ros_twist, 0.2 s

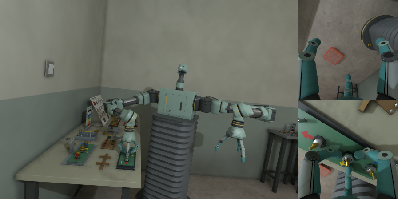R 456 -154 21, 0 5 -100, -86 -50 -3, 35, tips 0 -26 133, 22 12 132, -22 13 133. L 301 423 150, 0 0 -100, 7 -100 0, 142, tips 0 82 147, 71 -41 147, -71 -41 147. Base. Camera 1314 357 488, -90 -43 -11, -44 89 11

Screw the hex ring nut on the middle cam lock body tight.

right_twist: {linear: {x: -0.001, y: 0.000, z: 0.002}, angular: {x: -0.02, y: -0.08, z: 1.78}}
right_gripper: {position: 0.035}
right_thumb: {thumb_x: 0.000, thumb_y: 0.000, thumb_z: 0.000}
right_index: {index_x: 0.000, index_y: 0.003, index_z: 0.005}
right_middle: {middle_x: 0.000, middle_y: 0.000, middle_z: 0.000}
left_twist: {linear: {x: 0.000, y: 0.000, z: 0.000}, angular: {x: 0.00, y: 0.00, z: 0.00}}
left_gripper: {position: 0.142}
left_thumb: {thumb_x: 0.000, thumb_y: 0.000, thumb_z: 0.000}
left_index: {index_x: 0.000, index_y: 0.000, index_z: 0.000}
left_middle: {middle_x: 0.000, middle_y: 0.000, middle_z: 0.000}
cmd_vel: {linear: {x: 0.000, y: 0.000}, angular: {z: 0.00}}
